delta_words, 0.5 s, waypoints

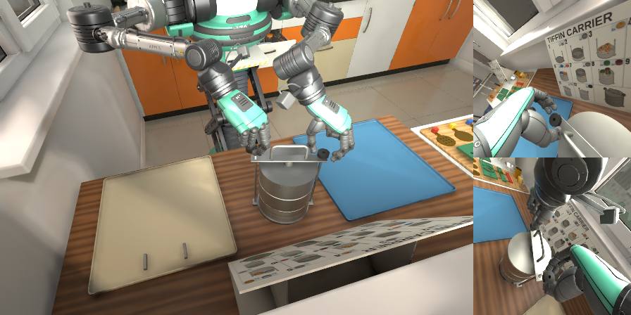R 17 391 433, 0 100 0, 78 0 -63, 21, tips 15 27 125, 23 63 126, 6 63 125, -10 42 58, -21 41 53. L 189 416 429, -1 100 0, -90 -1 44, 33, tips 15 -23 124, 24 -71 125, 6 -71 125, -10 -40 66, -21 -39 60. Base. Camera 624, -3 70 71, 100 5 0

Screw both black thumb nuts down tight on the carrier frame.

R right 8 down 7 tipaway 0 close 14t501508498i500496499m500497498r500500500l501499501 L left 1 tipaway 0 open 1t500500500i500501500m500500500r500500499l500500500 B500500500
